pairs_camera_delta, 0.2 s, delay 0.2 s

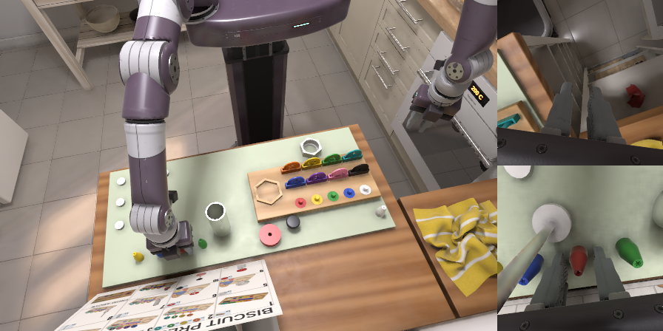R -171 214 759, 6 53 85, 98 -19 5, 34. L 458 -113 814, 4 42 91, 92 34 -20, 22. Base. Camera 776, -6 -53 -85

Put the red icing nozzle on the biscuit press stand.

R: position x=+0 y=+0 z=+0 rotation rx=-0.2 ry=+0.1 rz=+0.0 grip=-18 | L: position x=+0 y=+0 z=+0 | base forward=+0 left=+0 turn_left=+0.0
